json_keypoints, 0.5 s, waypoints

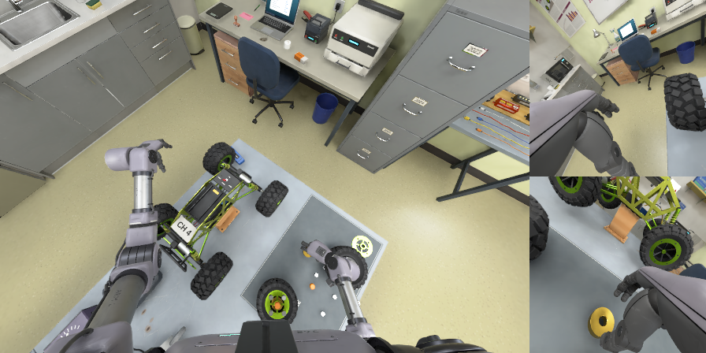R 175 -229 806, 1 0 -100, 65 76 1, 62, tips 15 8 125, 24 85 125, 5 85 125, -11 40 67, -27 38 60. L 593 424 1073, 0 0 -100, -100 0 0, 96, tips 15 12 123, 26 -105 124, 5 -106 125, -16 -106 122, -40 -102 103. Base. Camera 216 -2 1773, 36 -1 -93, -4 -100 0
{"right": {"points": [174.0, -229.5, 925.9, 147.9, -260.1, 805.6, 201.3, -197.8, 806.1], "thumb": [14.9, 8.3, 124.5], "index": [24.0, 85.3, 125.4], "middle": [5.0, 85.4, 125.1], "ring": [-11.3, 40.0, 66.6], "little": [-27.0, 37.6, 60.1]}, "left": {"points": [592.5, 423.9, 1192.9, 534.5, 424.0, 1072.9, 650.5, 424.0, 1073.0], "thumb": [15.0, 12.0, 123.1], "index": [25.9, -105.4, 124.4], "middle": [5.0, -106.2, 125.3], "ring": [-16.1, -106.3, 121.7], "little": [-39.7, -102.0, 103.2]}, "base": [0.0, 0.0, 0.000]}

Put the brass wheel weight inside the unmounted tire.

{"right": {"points": [174.7, -229.2, 894.9, 147.6, -260.9, 775.1, 200.9, -198.2, 774.7], "thumb": [15.0, 9.2, 124.5], "index": [24.0, 85.1, 125.4], "middle": [5.0, 84.4, 125.1], "ring": [-11.3, 40.0, 66.8], "little": [-27.1, 37.6, 60.1]}, "left": {"points": [592.5, 424.1, 1192.8, 534.5, 424.0, 1072.8, 650.5, 424.0, 1072.8]}}
